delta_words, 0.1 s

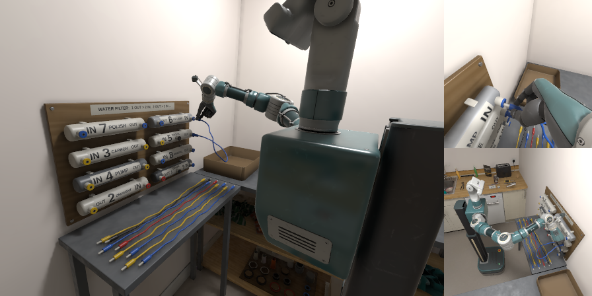R -117 138 1080, -51 84 18, 46 9 88, 0, tips 16 36 124, 16 57 125, 6 45 62, -10 43 56, -22 42 51. Base. Camera 505, 1 27 96, 100 -5 0

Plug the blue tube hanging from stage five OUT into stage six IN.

R right 3 near 1 close 1t503514495i502486494m500500500r500500500l500500499 B500500500
